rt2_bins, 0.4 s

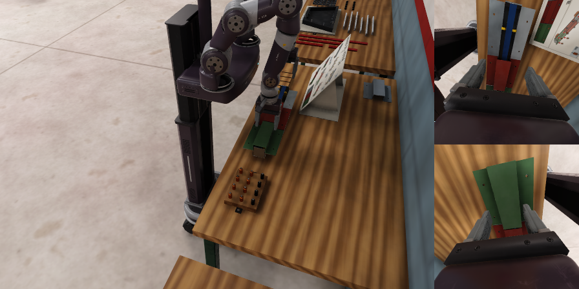R 254 -146 1023, 1 0 -100, -100 -1 -1, 68. L 253 135 1110, 0 1 -100, 100 -1 0, 85. Base. Camera 443 -1160 1855, -28 68 -68, 93 36 -2

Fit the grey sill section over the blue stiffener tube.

0 130 130 128 128 129 128 71 129 130 127 127 128 128 25 170 184 128
